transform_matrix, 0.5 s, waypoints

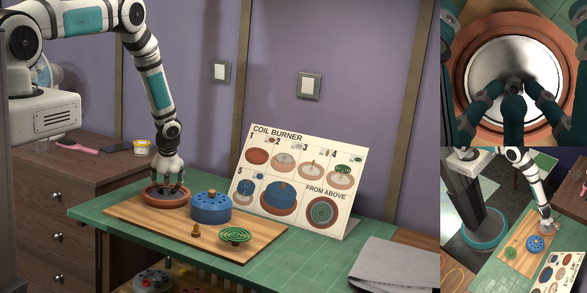R 704 1 55, 26 15 -95, -35 -91 -24, 72, tips 0 -90 147, 86 -28 147, 12 16 151, 13 -17 93, -18 -7 150. Camera -657 -825 693, 87 41 -29, 44 -89 7
matrix: 0.898 -0.354 0.263 0.704 -0.399 -0.905 0.145 0.001 0.186 -0.235 -0.954 0.055; gripper: 0.072; thumb: 0.000 -0.090 0.147; index: 0.086 -0.028 0.147; middle: 0.012 0.016 0.151; ring: 0.013 -0.017 0.093; little: -0.018 -0.007 0.150

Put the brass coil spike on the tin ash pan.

matrix: 0.898 -0.354 0.263 0.704 -0.399 -0.905 0.145 0.001 0.186 -0.235 -0.954 0.056; gripper: 0.078; index: 0.085 -0.028 0.147; middle: 0.018 0.025 0.150; little: -0.027 -0.009 0.150
